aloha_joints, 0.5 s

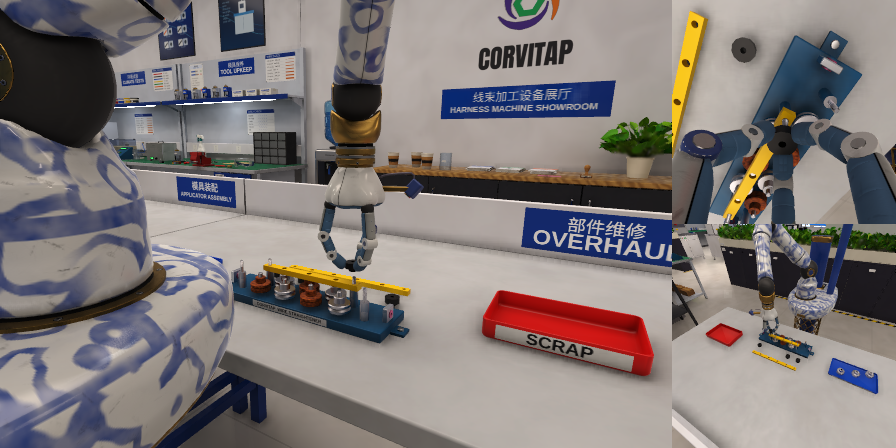R joints 56 44 56 121 -55 45 -142, 440 -74 914, 0 0 -100, -100 5 0, 18, tips 0 -17 146, 13 8 145, -17 9 147. Torso joints 590. Base. Camera -94 -361 1111, 84 50 -22, 52 -86 0
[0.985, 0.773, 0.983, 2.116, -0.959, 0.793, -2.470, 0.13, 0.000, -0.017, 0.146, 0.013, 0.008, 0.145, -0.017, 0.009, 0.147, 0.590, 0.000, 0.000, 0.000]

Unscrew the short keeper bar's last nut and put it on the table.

[0.720, 0.770, 0.774, 1.915, -0.763, 0.783, -1.720, 0.02, 0.000, -0.002, 0.139, -0.005, 0.002, 0.136, 0.004, -0.004, 0.134, 0.590, 0.000, 0.000, 0.000]
